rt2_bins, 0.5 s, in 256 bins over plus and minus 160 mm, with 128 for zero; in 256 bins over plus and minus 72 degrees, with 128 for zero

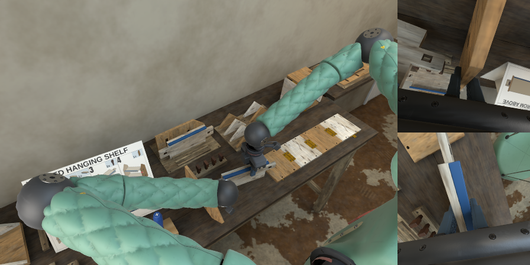R 566 -105 121, 0 -1 -100, -98 20 0, 25. L 605 100 104, 64 -1 -76, 1 100 -1, 12. Base. Camera 97 416 1045, 59 -36 -72, -54 -84 -3

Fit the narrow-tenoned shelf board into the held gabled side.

0 101 146 105 128 129 127 255 128 129 128 128 128 128 255 128 128 128
